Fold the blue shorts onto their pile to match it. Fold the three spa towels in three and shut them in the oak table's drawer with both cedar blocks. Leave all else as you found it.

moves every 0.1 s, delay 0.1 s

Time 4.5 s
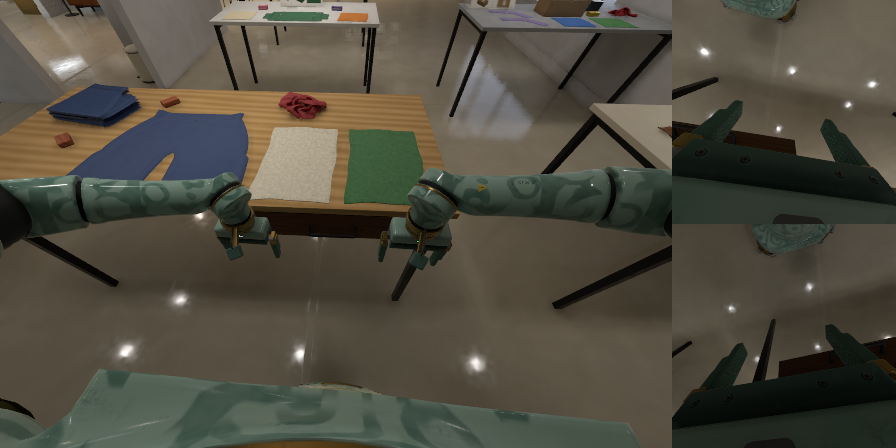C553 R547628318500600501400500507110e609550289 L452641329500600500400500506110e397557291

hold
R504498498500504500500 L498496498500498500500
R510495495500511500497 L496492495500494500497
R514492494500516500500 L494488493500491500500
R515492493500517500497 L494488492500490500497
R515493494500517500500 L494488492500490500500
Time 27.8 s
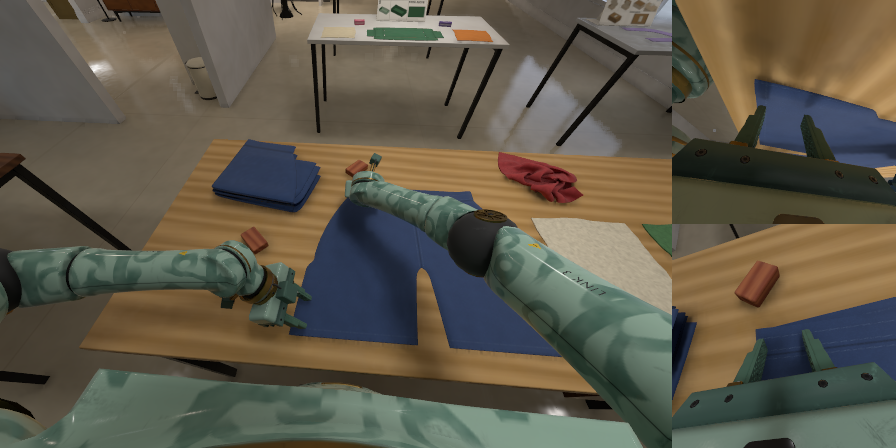C553 R528642389507571570600500490050e558574294 L488639290550587495509500600050e393574277

R500501500
hold
R500501500
hold
R500501499
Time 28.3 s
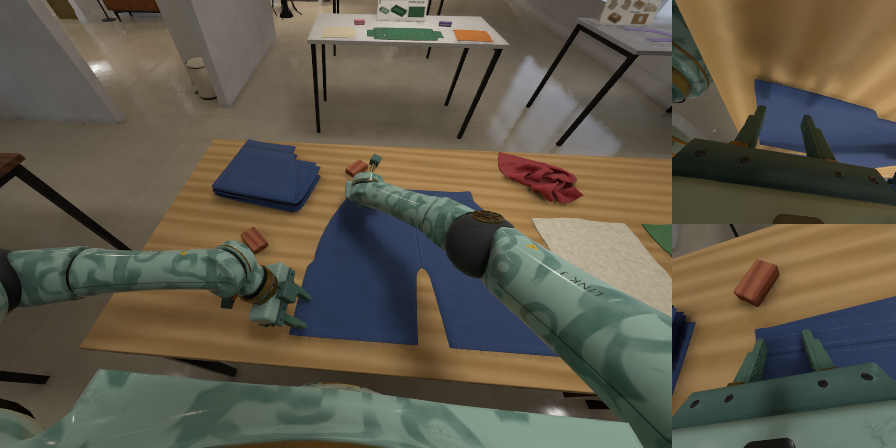C553 R528643389507571570600500490050e557574294 L488639290550587495509500600050e393574277

hold
R500501499
R500501500
R500501500
hold
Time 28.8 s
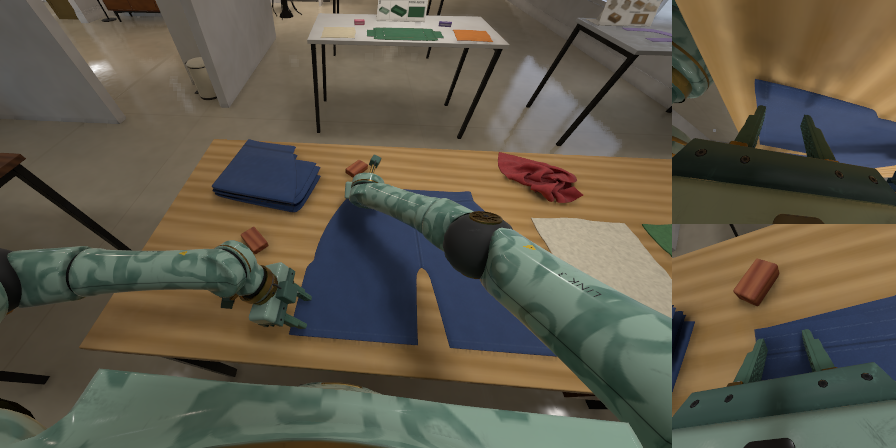C553 R527643389507571570600500490050e556574294 L488639290550587495509500600050e393574277

R500502499
hold
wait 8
R501502499500499500494
R502501499
R503502499499500500495
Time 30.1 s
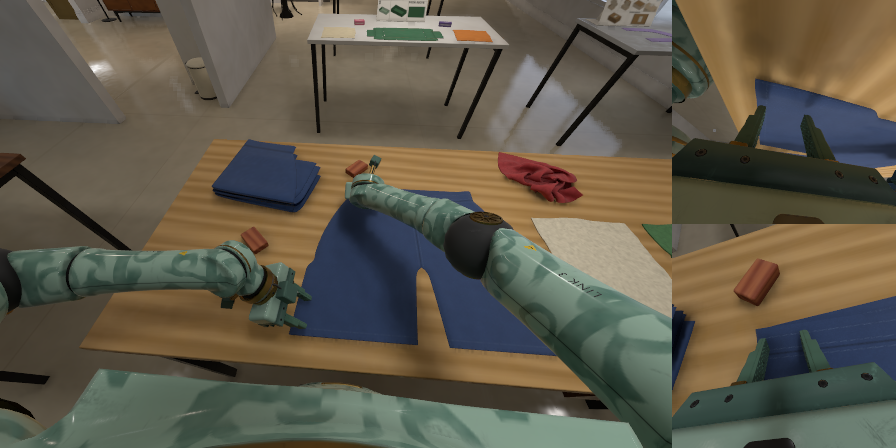C553 R528643389506570571600500491044e557574294 L488639290550587495509500600050e393574277

R504502499
R504502499499500500494
R505502500
R505501500500500500494
R505502499
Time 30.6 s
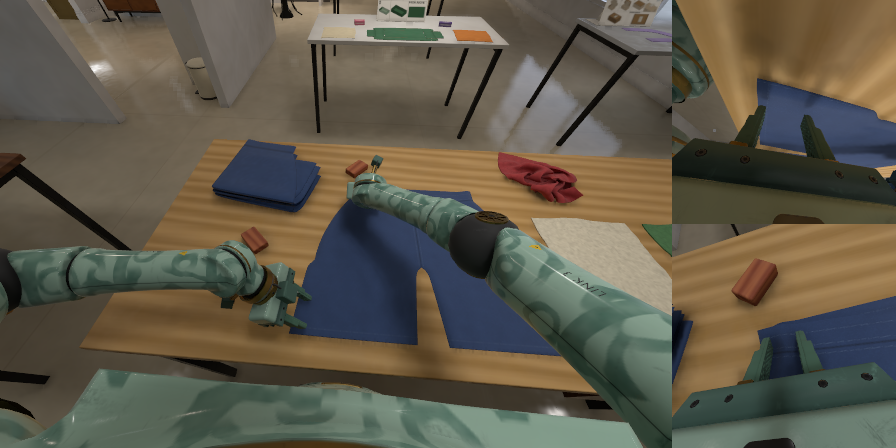C553 R529643389506571571600500491028e559574294 L488639290550587495509500600050e393574277

R504502499500501500495
R505502499
R505502499499500500494
R505502499
R504502500500500500494
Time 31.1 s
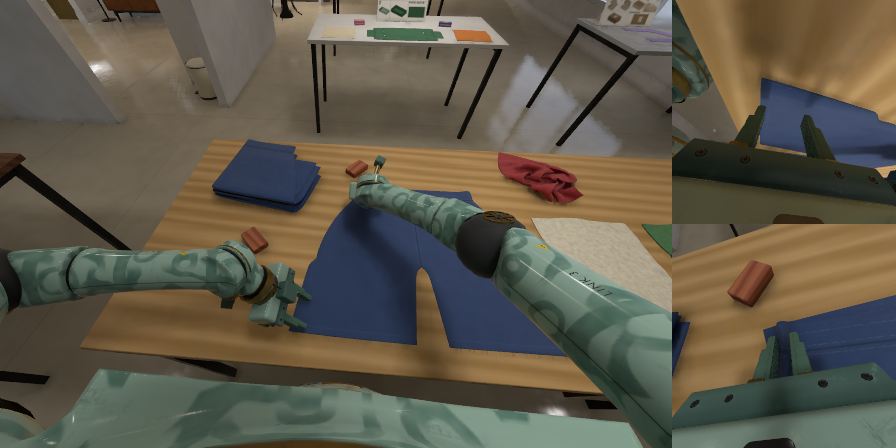C553 R530643389506571571600500491017e561574294 L488639290550587495509500600050e393574277

R505502500
R504502499499500499496
R505502499
R504502499
R505502499
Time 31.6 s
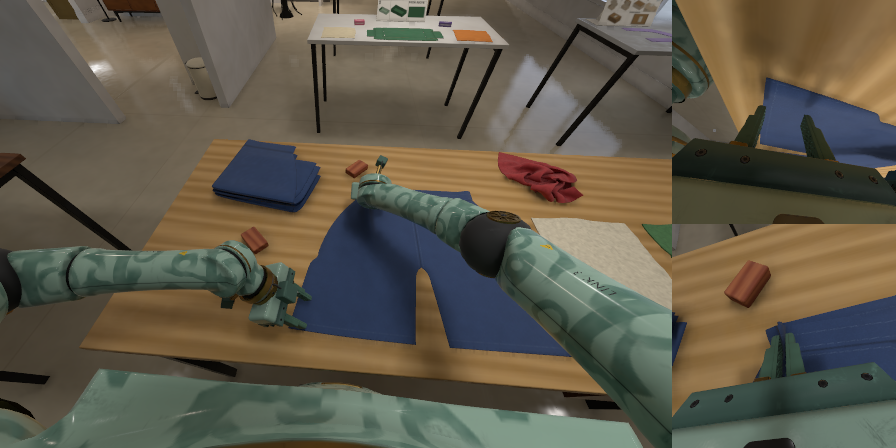C553 R532643389506571570600500491007e563574294 L488639290550587495509500600050e393574277

hold
hold
R503502500
hold
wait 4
L500503504
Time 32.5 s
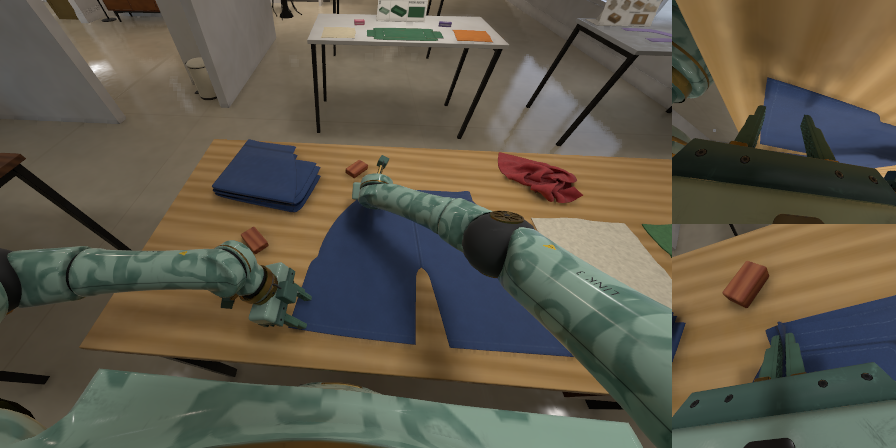C553 R532643389506571570600500491007e564574294 L488639290550587495509500600050e393574277

L499506508
L498507509
L498507509
hold
L500501502
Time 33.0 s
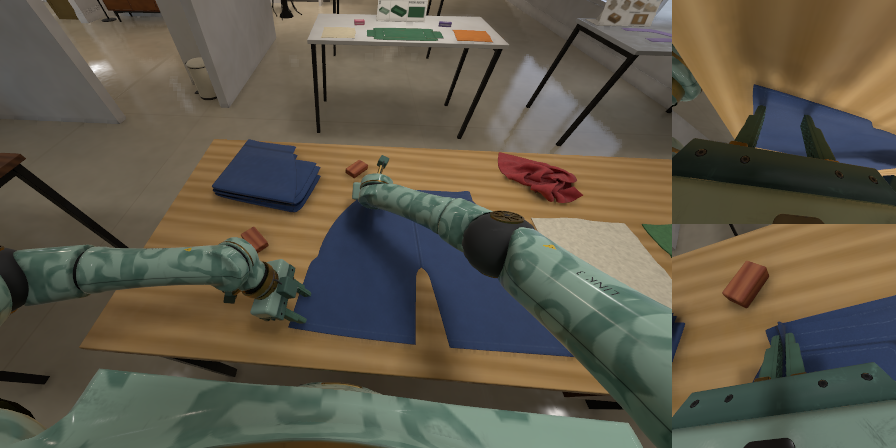C553 R533643389506571570600500491007e564574294 L487642294550587495510500600050e394575278

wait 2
L500500500
L500501500
L500502500
L500503500
hold
L501502500
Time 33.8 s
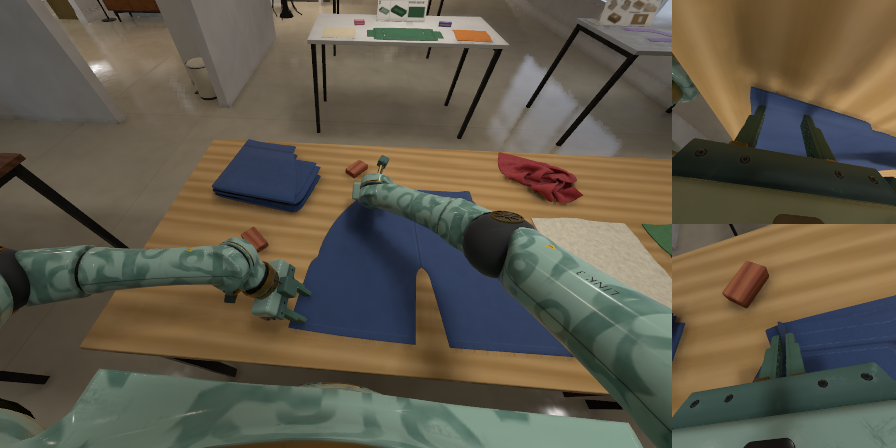C553 R533643389506571570600500491007e564574294 L487643294550587495509500600050e394575278

L501503500
L500503500
L500502500
L500502500
L500503500
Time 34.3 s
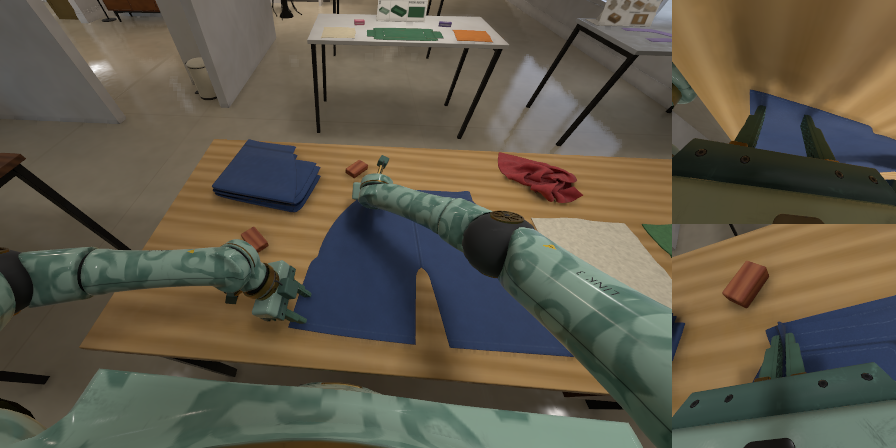C553 R533643389506571570600500491007e564574294 L487645294550587495510500600050e394576278

L500503500
L500503500500500500500
L500502500
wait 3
L500503500
hold
hold
L500502500500500500494
L500502501
L500502503500500501495
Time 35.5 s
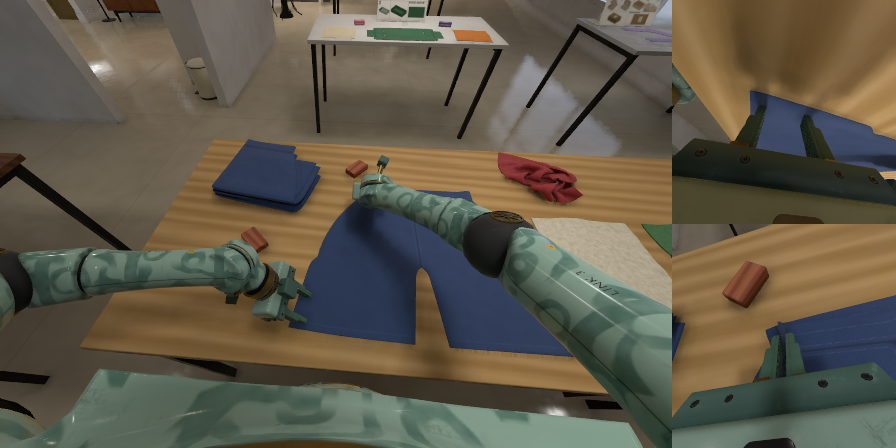C553 R533643389506571570600500491007e564574294 L487645294550586495510500600044e394576277

L500503503
L501503503501500500494
L500502504
L500502503500500501494
L500502504500500501500
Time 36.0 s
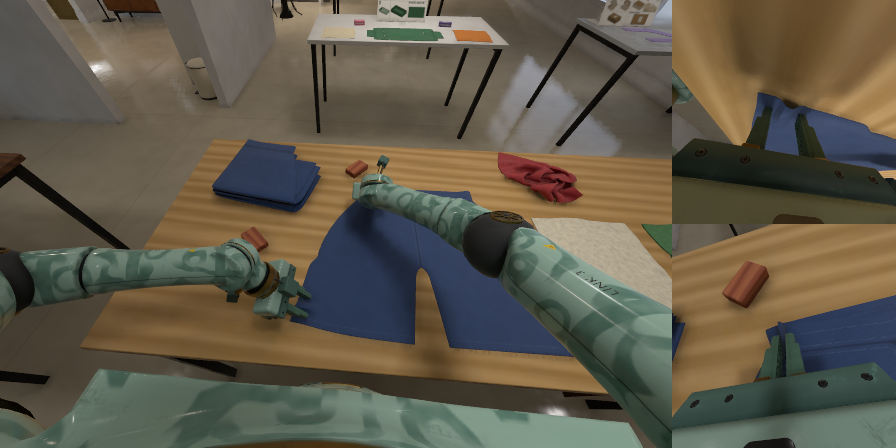C553 R533643389506571570600500491007e564574294 L487645295550586495510500600028e394576278

L500503503500500500495
L500502503
L500502503500500501494
L501503504
L500503503500500500494
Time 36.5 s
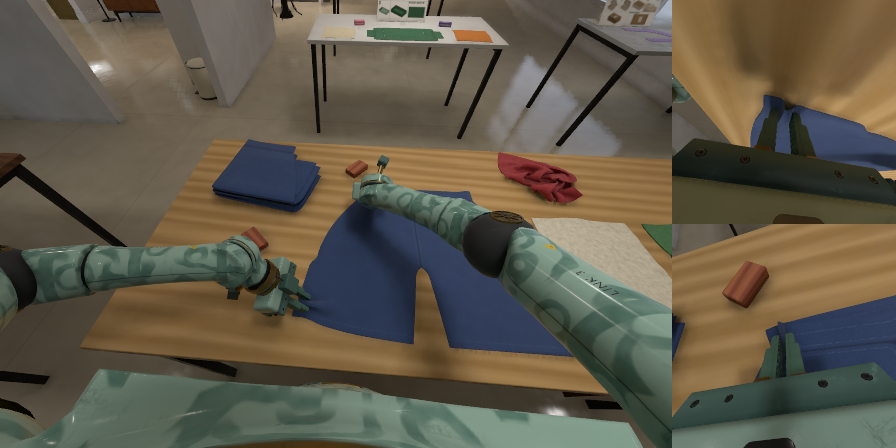C553 R533643389506571570600500491007e564574294 L488645296550586495510500600017e395576279

L500502503
L500502504501500501495
L500503504
L500503503500500501495
L500502504500500500495
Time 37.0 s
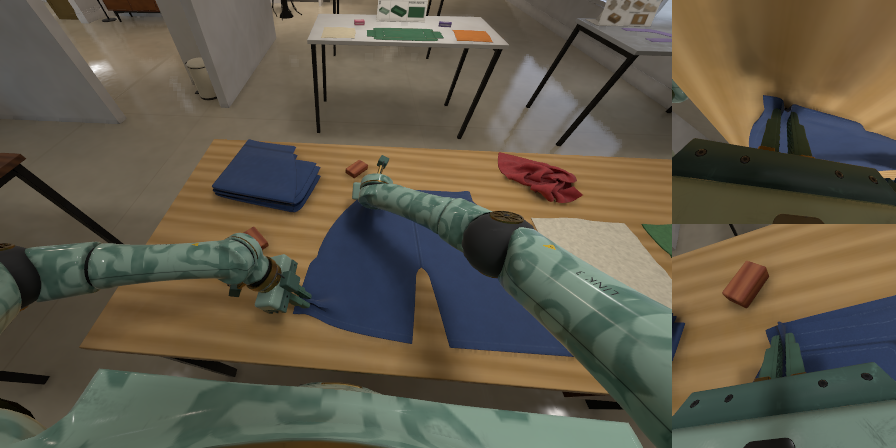C553 R533643389506571570600500491007e564574294 L488645298550586495510500600004e395576280

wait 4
L499503501
hold
hold
hold
R503498500 L502494501501499503500
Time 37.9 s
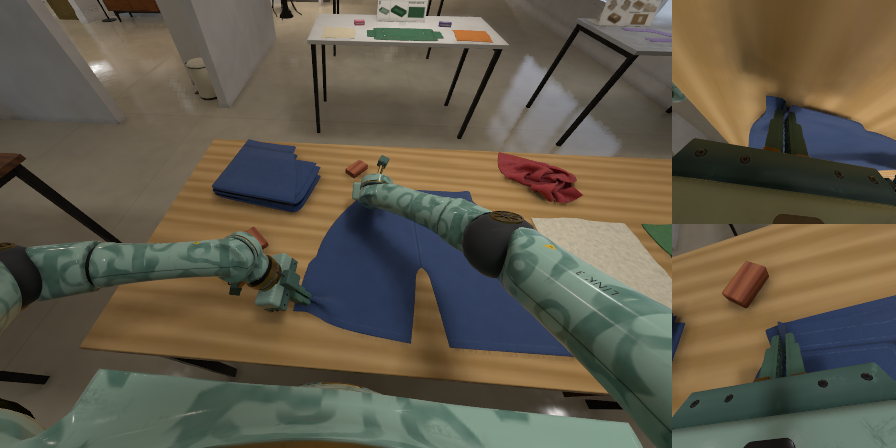C553 R533643389506571570600500491007e564574294 L488645299551586495510500599004e395575280

R504494499 L505485500501499504500
R505491499 L508479499501500504500
R504490499 L508479497500500505500
R503490499 L507479497500500505500
R504491499500501500500 L507479498500500505500
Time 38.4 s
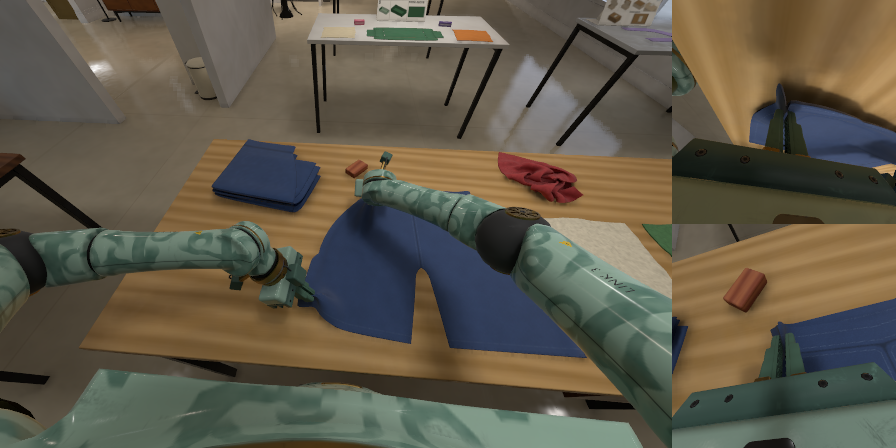C553 R534640388507571570600500491007e568573295 L491636298544590496509500600004e397573283

R504491500 L509480498501500505500
R504491500 L510481498501500507500
R504491499 L510482498500500508500
R504492499 L510482498500500508500
R504492500 L511481497501500507500
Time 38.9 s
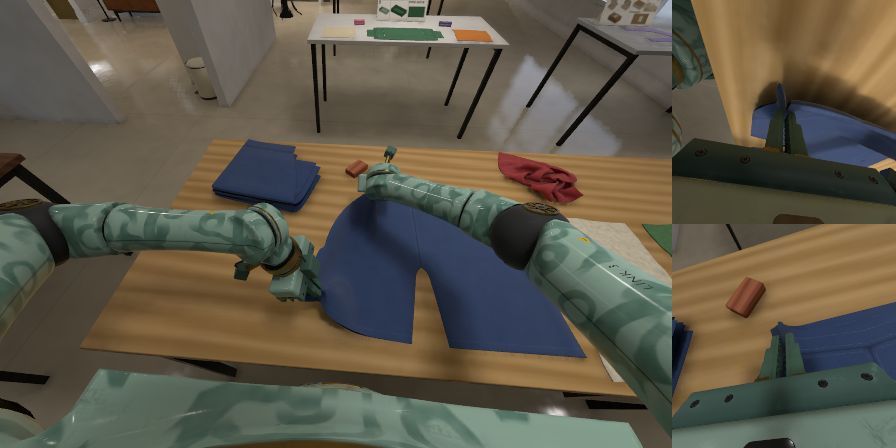C553 R536635388507571570600500490007e574571295 L496625297532595497509500600004e407567294

R504492499 L511481497501501507500
R504492499 L511482498501501508500
R505491499 L512482498500500508500
R506491500 L513481498500500509500
R506490499 L514481498501500509500
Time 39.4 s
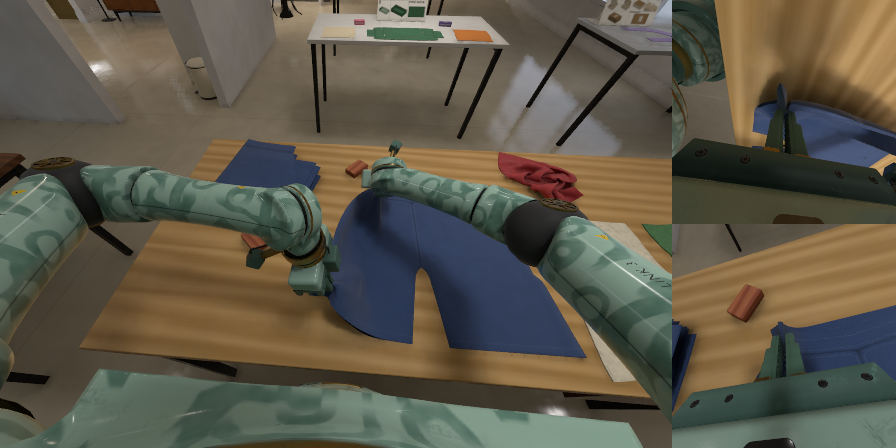C553 R539630388507571570600500490007e578569296 L502615296518598499509500600004e421557305

R507490499 L515482497501500509500
R508490499 L515481497501500510500
R508490499 L516481498501500510500
R507491499 L515483498501500509500
R504494499 L509489498500500505500
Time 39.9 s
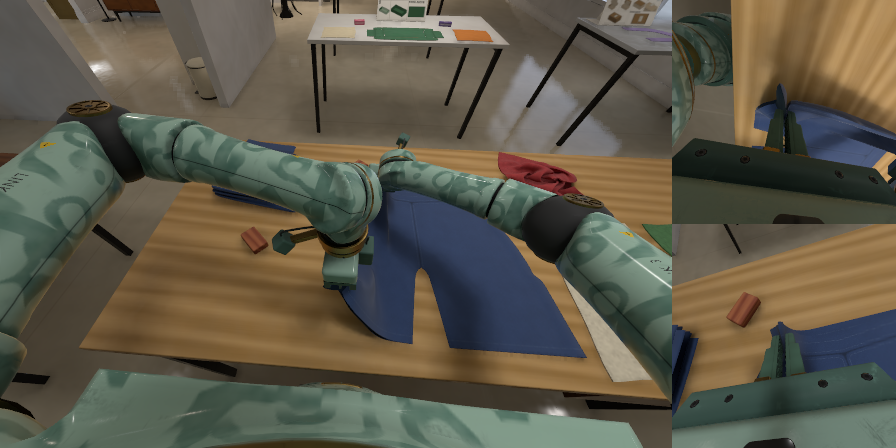C553 R543625388507571570600500490007e584567296 L511605296501600500509499600004e440543311

hold
hold
hold
L501499499
hold
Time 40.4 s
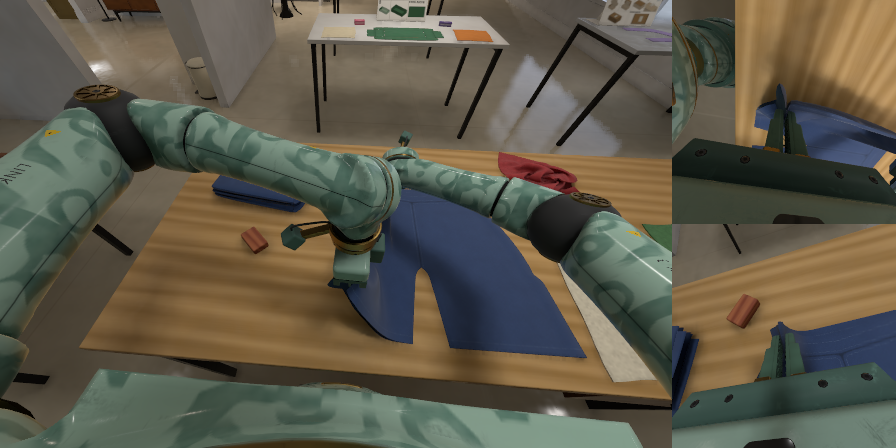C553 R543625388507571570600500490007e584566296 L511604296500600500509500600004e442542311

hold
hold
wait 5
B499497501
B499493504
B498488507
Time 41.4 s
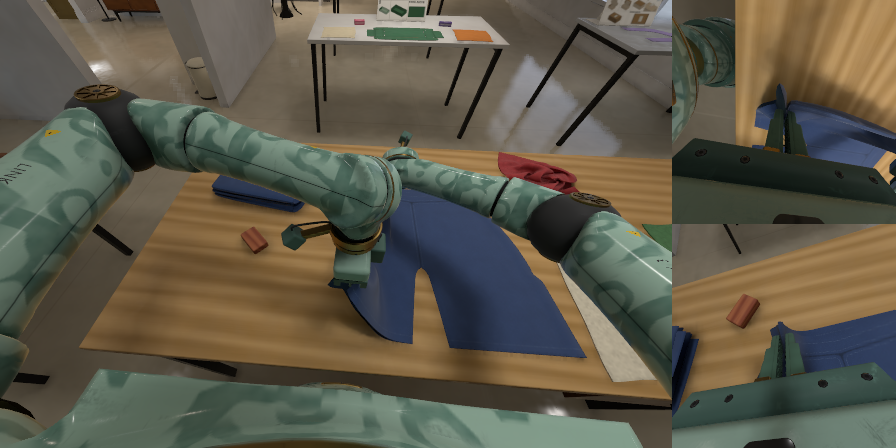C553 R543625387507571570600500490007e585566295 L512604296500600500509500600004e442542311

B496483509
B495478511
R501499499 B495474514
B494469516
B493465518
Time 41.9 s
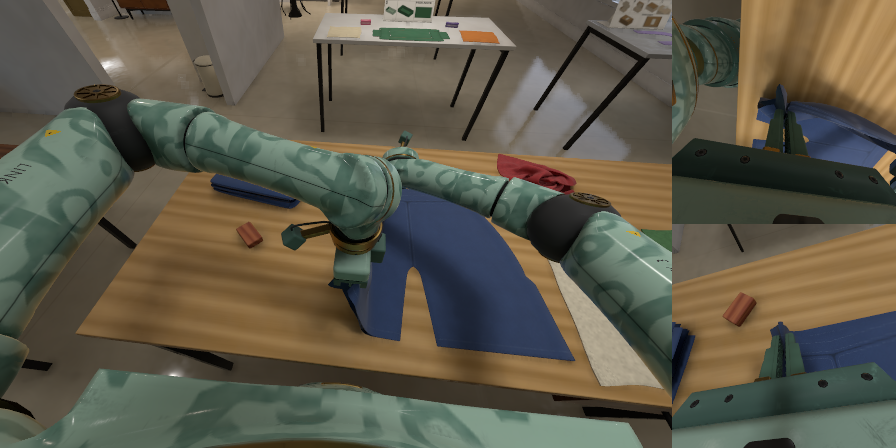C553 R543625388507571570600500490007e584566296 L512604296500600500509500600004e442542311

B492461520
B491458521
B491455524
B491452525
B490450526
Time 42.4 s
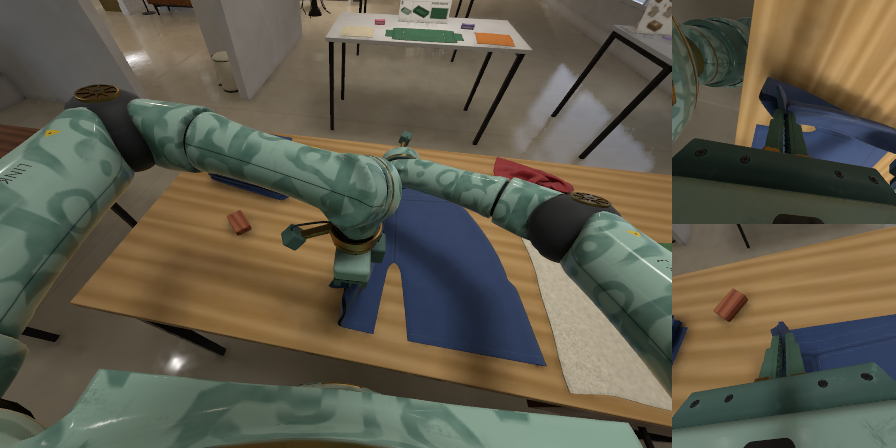C553 R543625388507571570600500490007e586566296 L512604296500600500509500600004e444542310

B489447527
B489446528
B490445529
B490445529
B489444529
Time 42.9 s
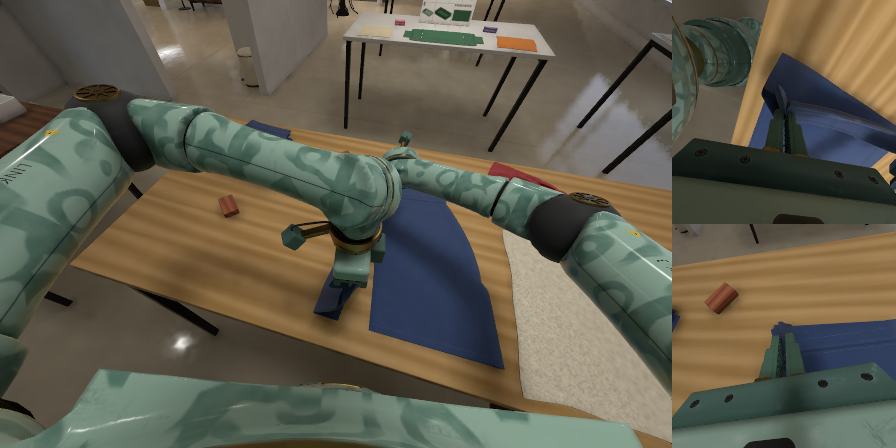C553 R543625388507571570600500490007e586566296 L512604296500600500509500600004e444542310

B489444529
B489445528
B489447527
B490448527
B490449526
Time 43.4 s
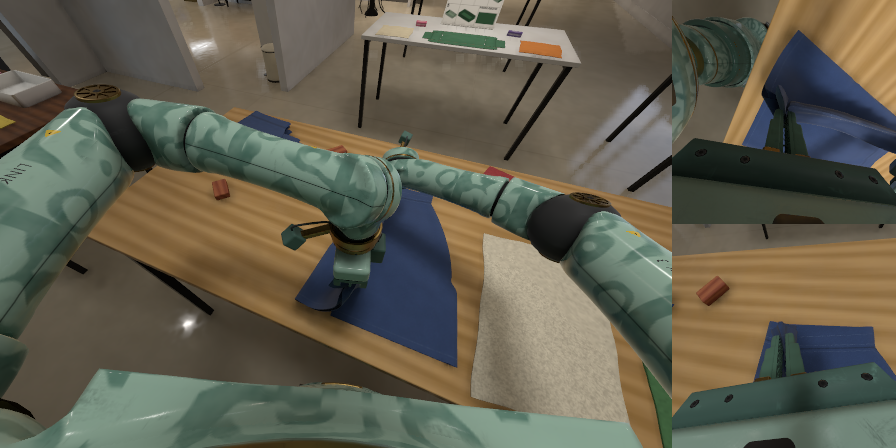C553 R543625388507571570600500490007e586566296 L512604296500600500509500600004e444542310

B491453524
B491456523
B492459522
B492462520
B493466517
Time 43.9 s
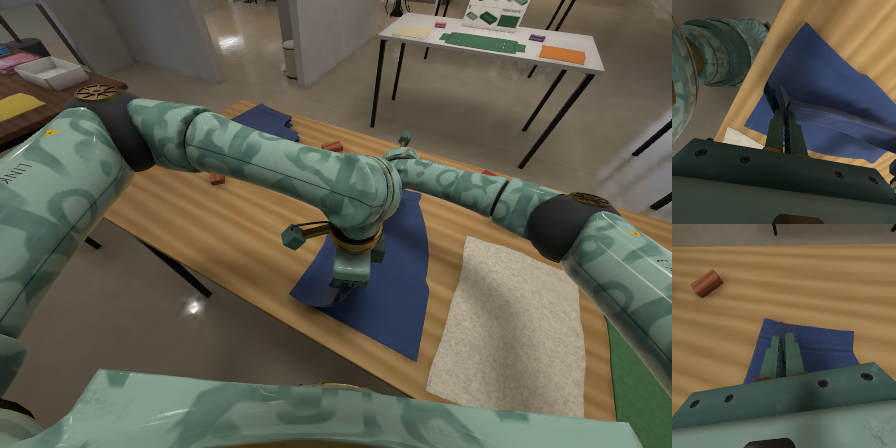C553 R543625388507571570600500490007e586566296 L512604296500600500509500600004e443542310

B494470515
B495474513
B496479511
B497484508
B497489506
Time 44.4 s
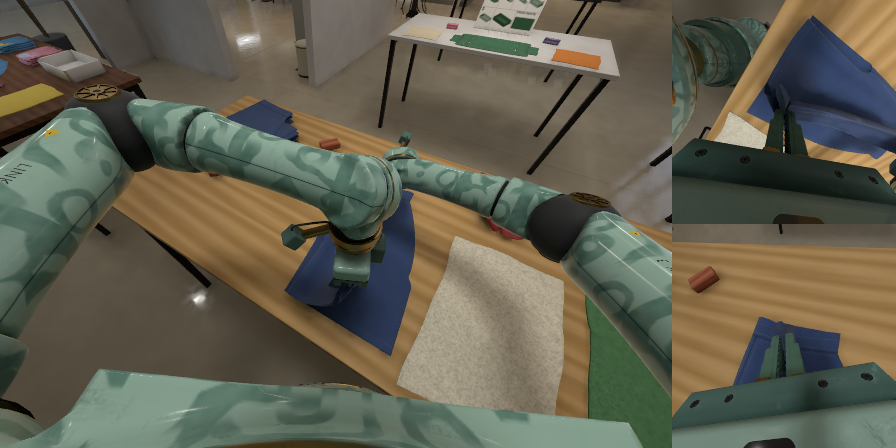C553 R543625388507571570600500490007e584566296 L511604296499600500509500600004e442542311

B498494504
hold
hold
hold
hold
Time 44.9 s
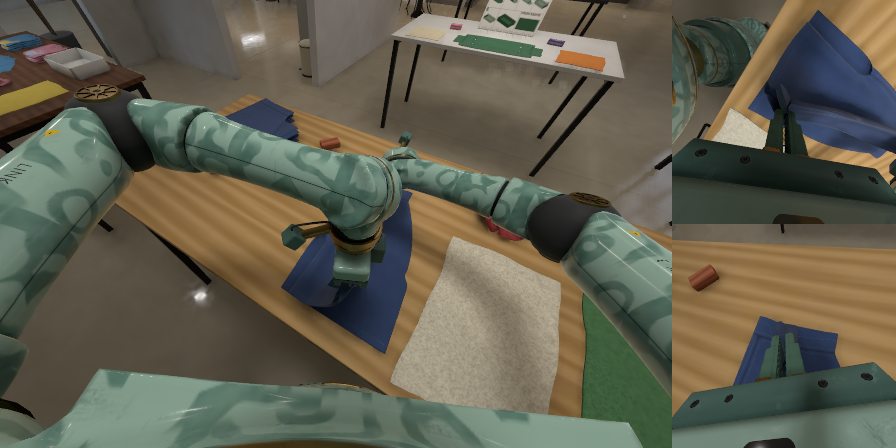C553 R543625388507571570600500490007e584566295 L512604296500600500509500600004e442542311

hold
hold
hold
hold
R496497503502504505500 L501503500500502500500
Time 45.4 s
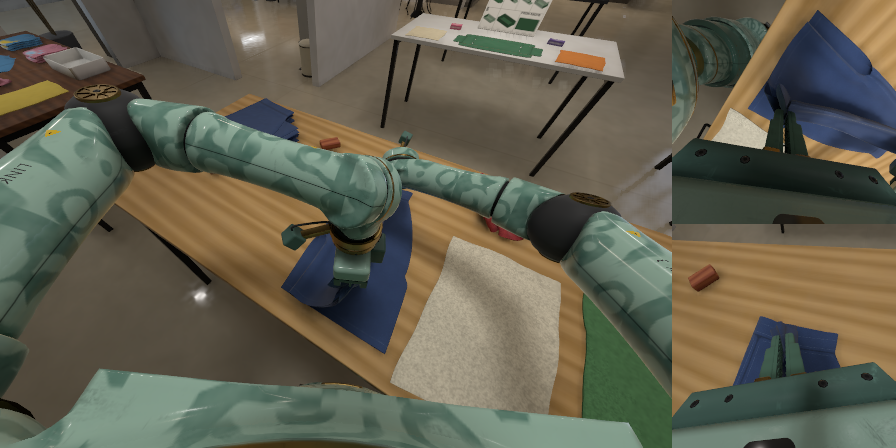C553 R543625388507571570600500490007e584566295 L512604296500600500509500600004e442542311

R492495508503507509500 L501506500500504500500
R489494510503508511500 L501507500500504500500
R489494510504509511500 L502506500500504500500
R490494509504509511500 L502506500500505500500
R490494509504508511500 L502507500500505500500
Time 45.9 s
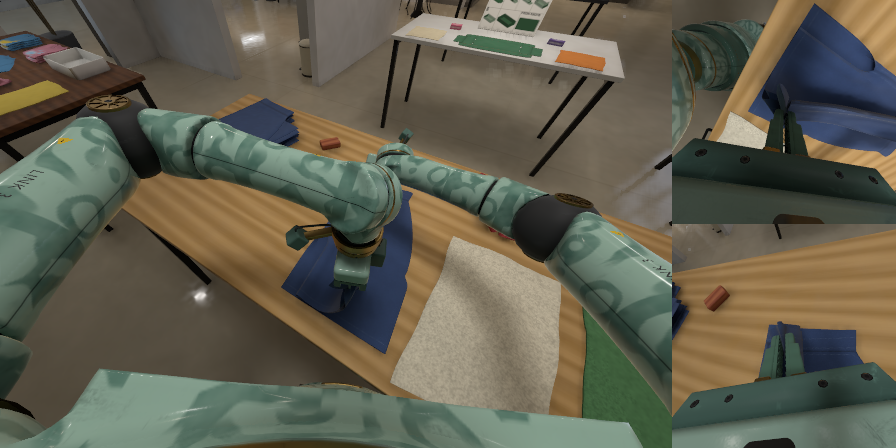C553 R538622392505568573595519476007e578568296 L513608296499600500517500599004e443545311

R490494509504508511500 L501507500500504499500
R490494509504509511500 L501506500500504499500
R490494510504509511500 L501506500500504500500
R491494509504508511500 L502506500501504500500
R495496505 L501504500501503500500
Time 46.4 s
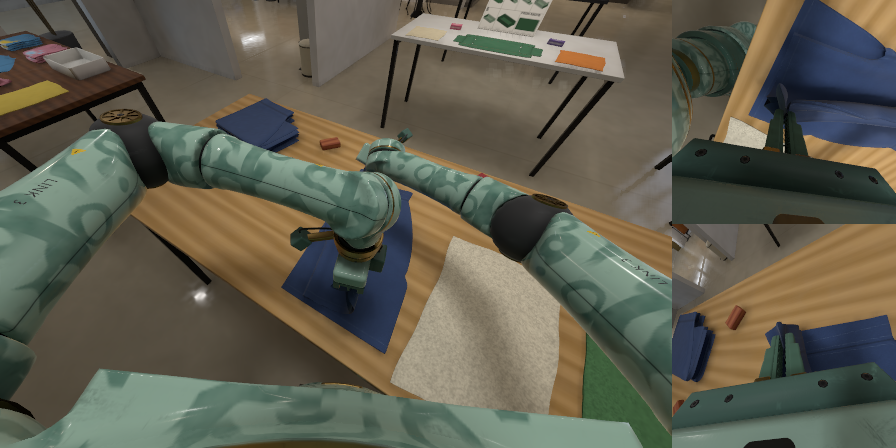C553 R533620397503564577585538465007e572568297 L513611296500600500524500597004e443548311

R498498502501502502500
hold
hold
R500499499
hold
L500499499
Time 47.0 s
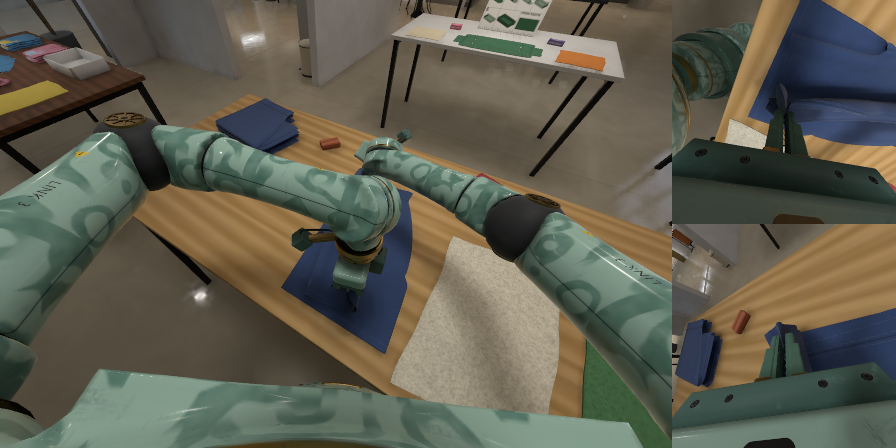C553 R532619398503563577583542463007e570568297 L513612296500600501526499597004e443549311

L500499498
hold
L500499499
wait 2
R502503499500500501500 L503506498501502504500
R504507498500500502500 L506512496503504507500
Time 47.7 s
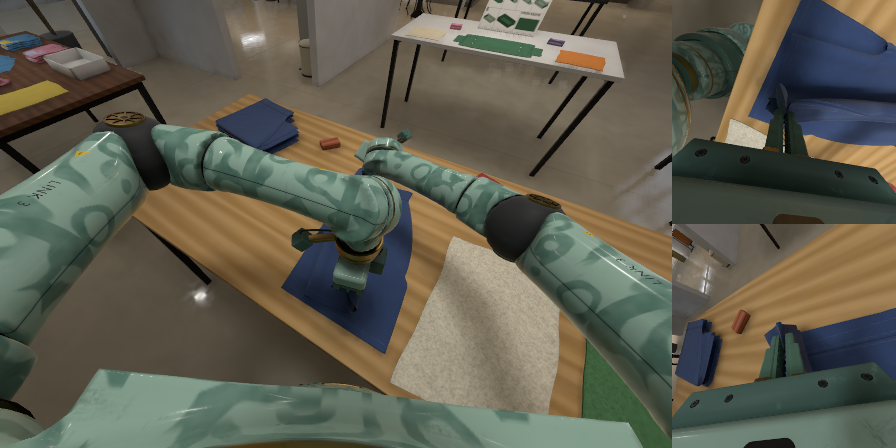C553 R532619398503563577583542463007e570568297 L513612296500600501526499597004e443549311

R507510498499501503500 L509514494504504509500
R507510497499501503500 L508514495504504509500
R505510497499501503500 L507514495504505509500
R504509497499501503500 L507514495504505509500
R505509498499501503500 L508513495504504509500
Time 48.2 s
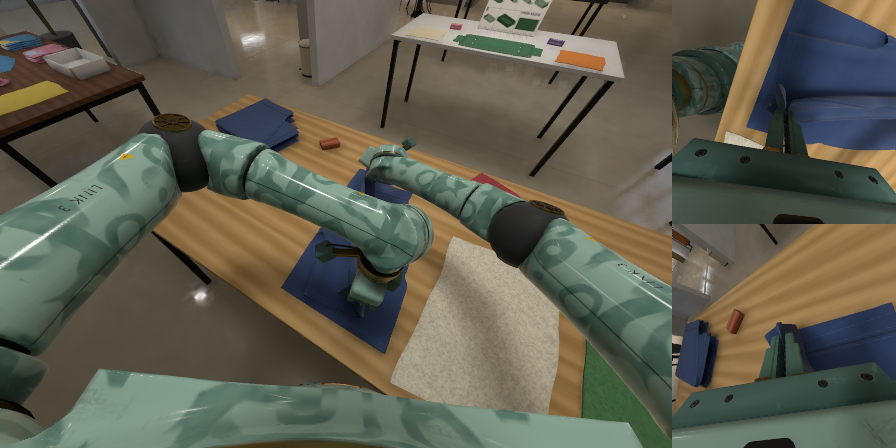C553 R535625397500565576580545461007e573571295 L518620294483598508535498594004e462549309

R506509498499501503500 L508513495504504508500
R506509497499501503500 L508514495504505508500
R505509497499501503500 L507514495504505509500
R505510497499501503500 L508513495504505509500e528509487
R505509498499501503500 L508513495504504509500e526511486
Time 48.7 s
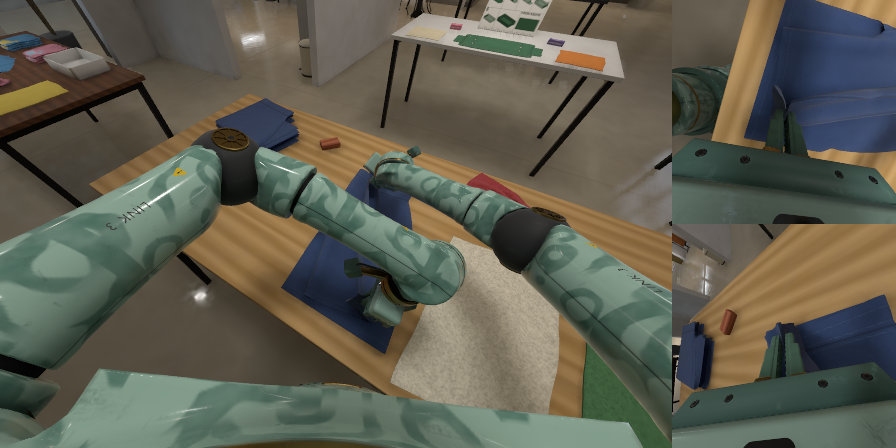C553 R538630396498566575577549459007e574573294 L522628292468593517543498590004e477552304

R505509497499501503500 L507514495505504509500e523514485
R505509497499501504500 L508514495505505508500e521519483
R505509497499501503500 L508513495504505508500e518523482
R505509498499501503500 L508513495504504509500e514533479
R505509498499501503500 L508513495504504509500e507550472
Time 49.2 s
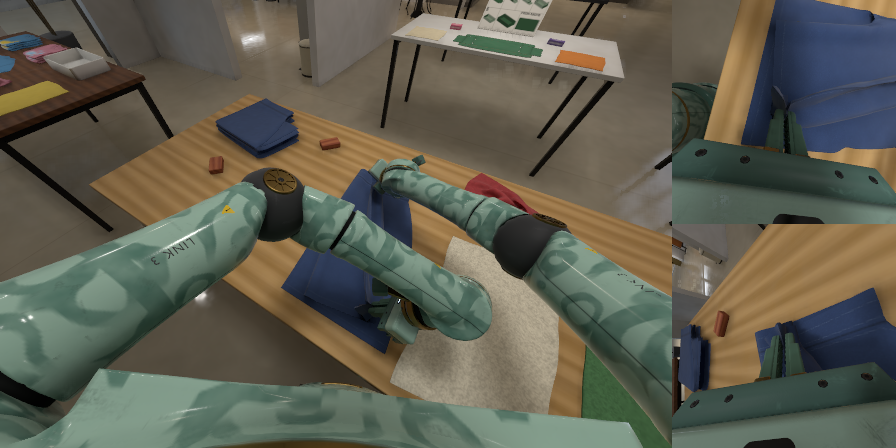C553 R541636394495568573573553456007e575575293 L526635291455585527550499586004e488564295

R505508498499501503500 L507512496504504508500e500559465
R503505498 L504508497503503505500e498541474
hold
hold
hold
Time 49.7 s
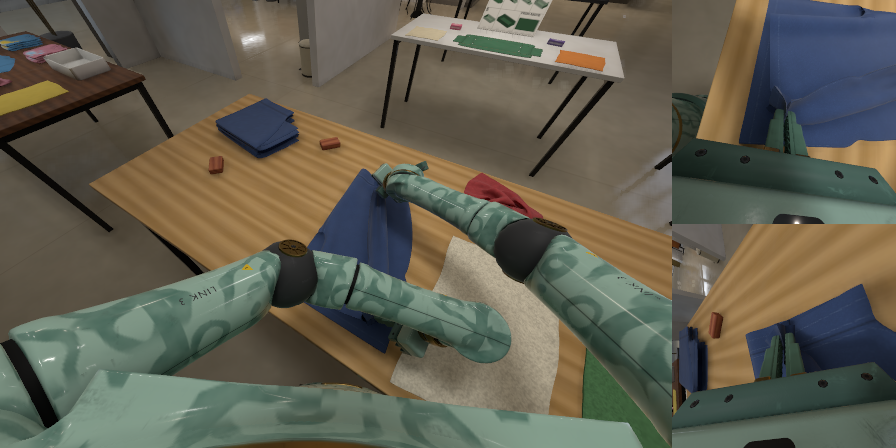C553 R543638394494569572571554455007e576576293 L529639289448579533554500584004e488580285

hold
L499500499
hold
hold
hold
R504500497 L500500499499500499500
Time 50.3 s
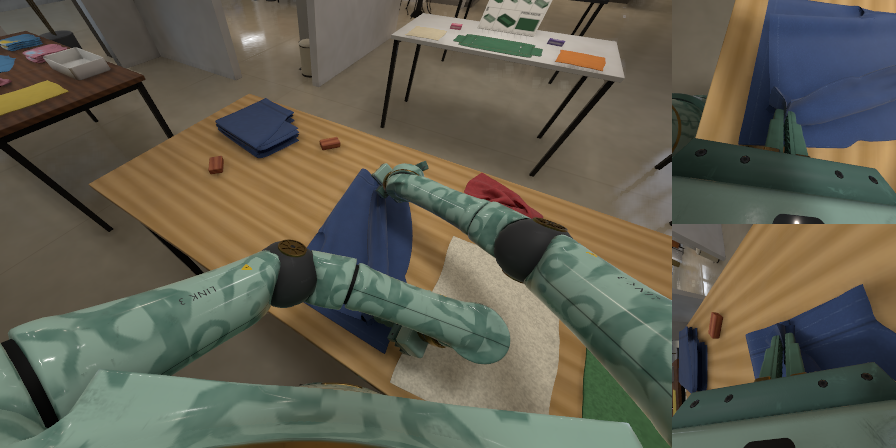C553 R543638394494569572571554455007e576576293 L529639289448579534555500584004e488580285

R508501494 L500500499498500497500
R510502492 L501500499498500496500e494500504
R510501492 L501501499498500497500
R510501493 L500501499498500497500e496499504
R510502493499500501507 L501500498497500496510e495499505
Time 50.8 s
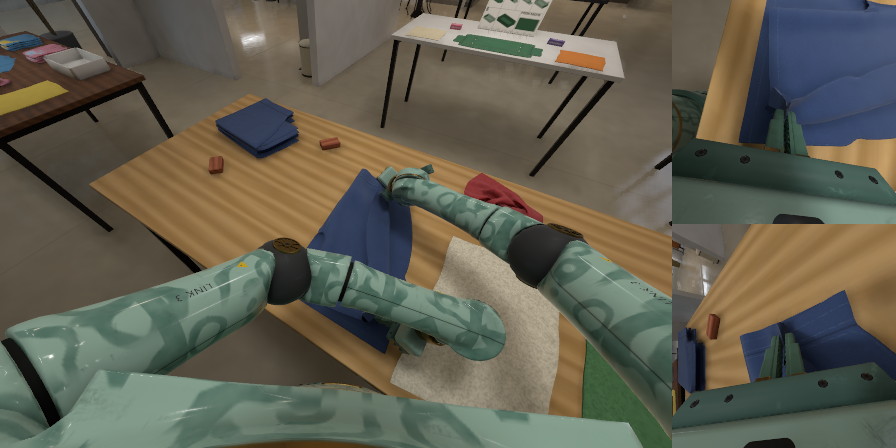C553 R547639391494568573571554455007e582577291 L529639289452582531555500584004e486581286

R510502493 L502500498497500495500
R510502493500500500505 L503501497496500495511e493502503
R511502492 L503501497496500495500
R511501492500500500505 L504500496497500494510
R511501492 L505500495496500494500
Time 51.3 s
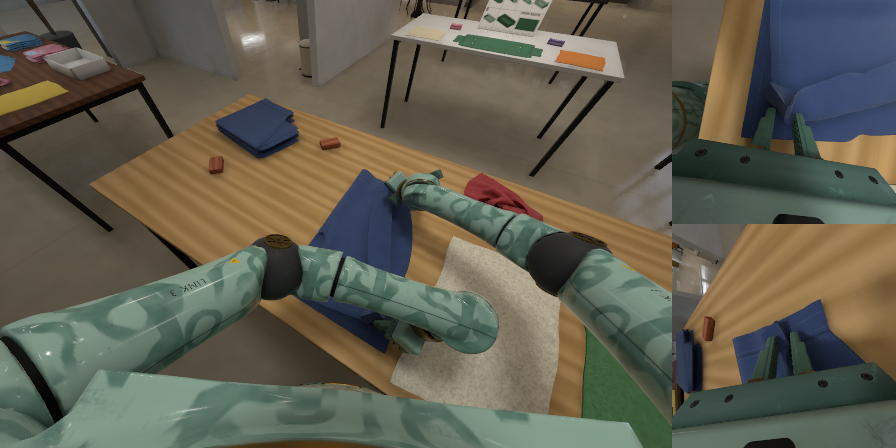C553 R552640387494569572570554454019e589578288 L530640288459587526555500584025e483581288

R512500491 L505500495496500494505
R512499491 L505499495496500494500
R513498492500500500504 L504498496496500494505
R513497492 L504498496496500494500
R513496491 L505497495496500494505
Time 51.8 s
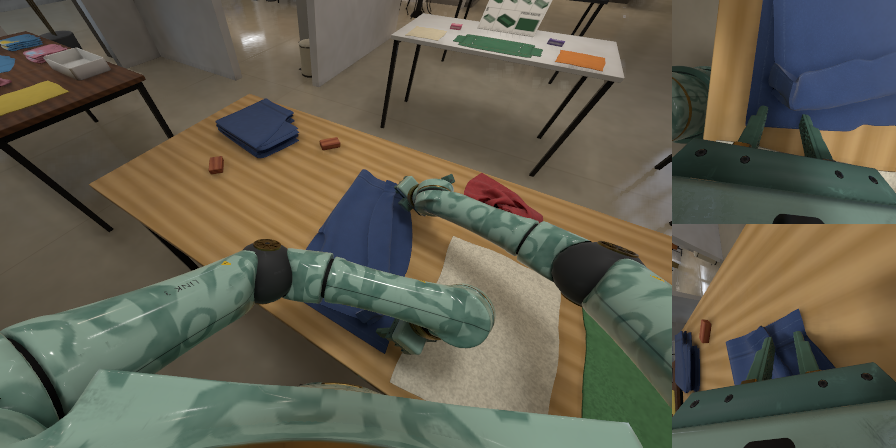C553 R559640383494569572570554454028e599579284 L533640286470594519555500584045e478585287

R512496491 L505496495497500494500
R512496492 L504496496497500495500
R507498495 L502497498498499497500
R502499498500500500503 L501499499
hold
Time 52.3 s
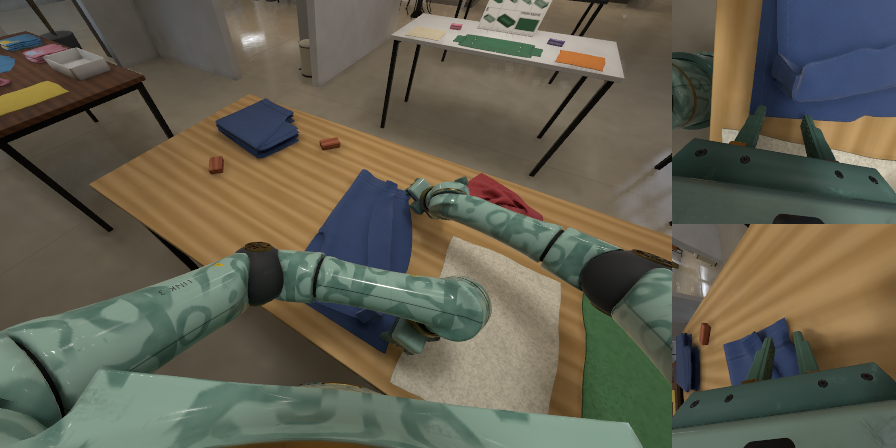C553 R565639379494569572570554454028e604578281 L535638284478597514554500584050e476586288

hold
hold
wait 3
R501495497497499494503 L495493502498500497500
R501490494494498489505 L490486504497499495500
R501486493492498487500 L487484506496498494500
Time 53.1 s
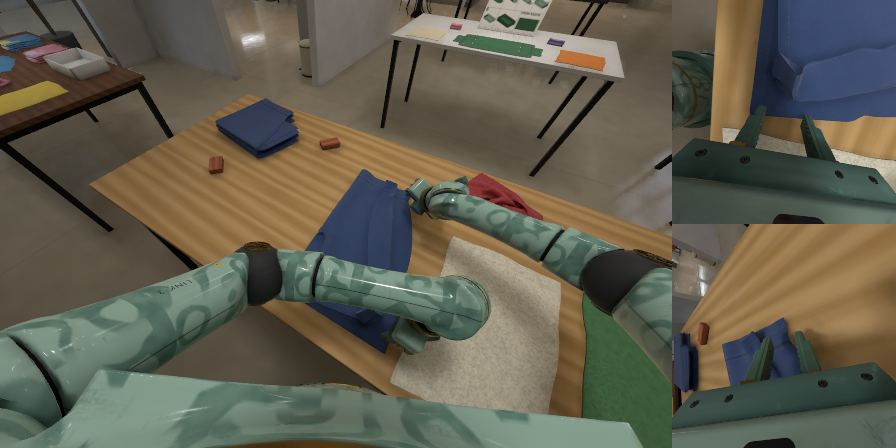C553 R565637379497571570574549454036e604576282 L534636285481597512554500584050e472586290

R501487493491498486503 L487484506496497494500e478499510
R501486493492498486500 L488484506496497495500e479500508
R501487493492497486503e495485511 L488484505496498495500e480498508
R502487493491498487500 L488485505496498494500
R502486493491498487503 L487485506497498494500
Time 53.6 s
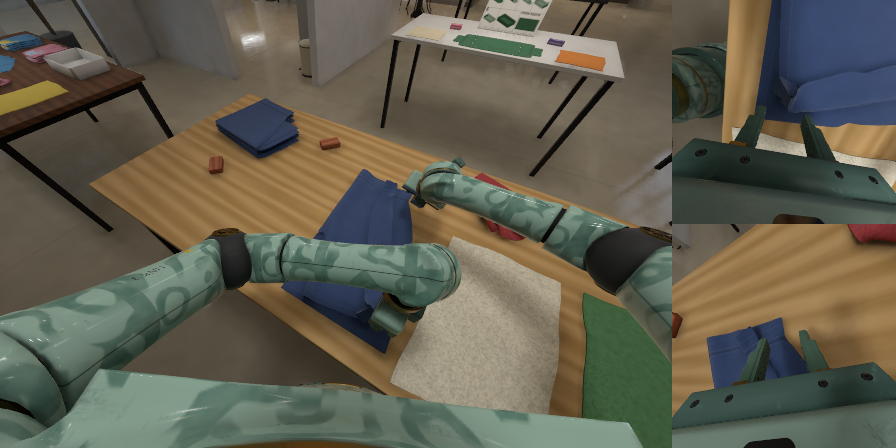C553 R566631375511579561584525452042e603570286 L528629287490599506551500586050e463585294

R501487493492498486500 L485485507497498495500
R502488493493498487500 L482486508496498495500
R501491493495498492500 L475490510497497497500
R501493494497499497500 L469493512499496499500e467497504
R501496494498499500500 L464495514500496500500e464497501
